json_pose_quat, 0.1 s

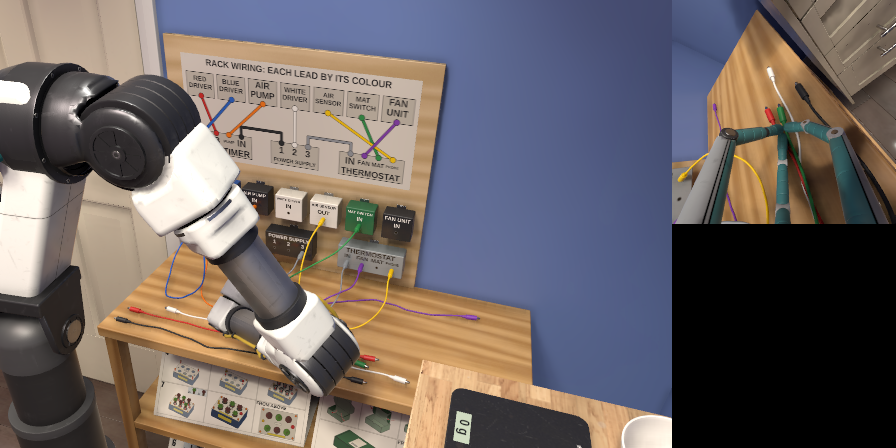R 389 -417 763, 18 -72 -67, -16 65 -74, 3, tips 0 -7 200, 9 1 199, -8 2 199. Base. Camera -521 -507 1629, 86 12 -50, 17 -99 4
{"arm": {"position": [0.389, -0.417, 0.763], "rotation": [0.049, -0.107, 0.908, -0.402], "gripper": 0.003, "thumb": [0.000, -0.007, 0.200], "index": [0.009, 0.001, 0.199], "middle": [-0.008, 0.002, 0.199]}, "base": [0.000, 0.000, 0.000]}

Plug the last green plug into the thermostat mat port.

{"arm": {"position": [0.390, -0.419, 0.761], "rotation": [0.049, -0.108, 0.908, -0.402], "gripper": 0.000, "thumb": [0.000, -0.002, 0.200], "index": [0.003, 0.001, 0.199], "middle": [-0.003, 0.002, 0.199]}}
